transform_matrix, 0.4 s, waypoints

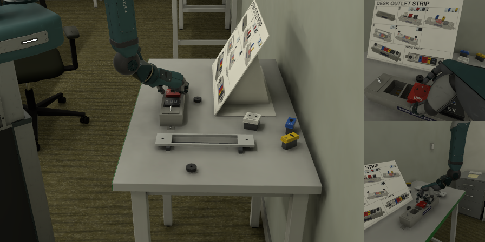R 56 569 905, -45 42 -79, 67 74 1, 36, tips 15 11 124, 15 82 125, 6 44 70. Base. Camera 1156 -211 1536, -71 52 -48, 60 80 -2
matrix: -0.588 0.672 -0.451 0.056 0.526 0.741 0.418 0.569 0.615 0.009 -0.789 0.905; gripper: 0.036; thumb: 0.015 0.011 0.124; index: 0.015 0.082 0.125; middle: 0.006 0.044 0.070
base: 0.000 0.000 0.000

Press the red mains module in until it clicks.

matrix: -0.588 0.672 -0.451 0.056 0.526 0.741 0.418 0.569 0.615 0.009 -0.789 0.913; middle: 0.006 0.044 0.074
